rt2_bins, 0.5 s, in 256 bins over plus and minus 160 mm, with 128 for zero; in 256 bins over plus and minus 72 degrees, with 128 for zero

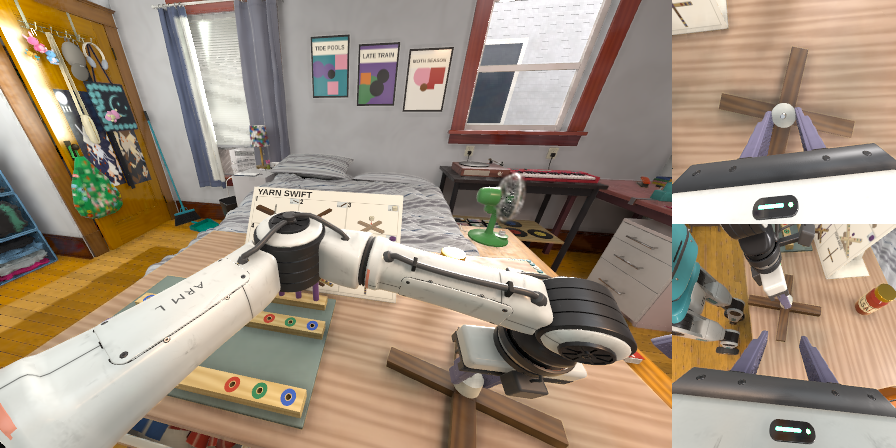R 464 -270 214, 4 57 -82, 100 -6 0, 59. L 472 -82 58, 32 10 -94, 29 -96 0, 41. Base. Camera 154 38 476, 82 37 -43, 41 -91 0

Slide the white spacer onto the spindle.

0 128 128 128 128 128 128 137 128 128 124 128 128 128 144 128 128 128
